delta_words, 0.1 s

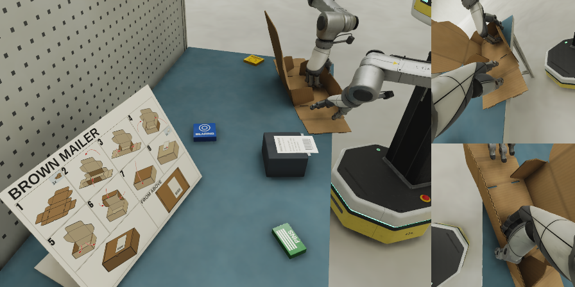R 432 663 1209, 41 85 34, -66 53 -53, 33, tips 14 23 133, 24 72 134, 6 72 132, -11 76 131. L 400 664 896, 1 100 -7, 22 -7 -97, 53, tips 26 -88 116, 37 -152 108, 6 -163 113, -24 -154 108. Base. Camera 1540, 0 63 77, 100 0 0

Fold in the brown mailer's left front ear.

R right 1 down 8 away 3 tipaway 1 tipright 3 close 3t500508500i500503500m501507502r500500500 L right 15 near 39 cw 3 close 1i500501500m500500500r500500500 B500500500
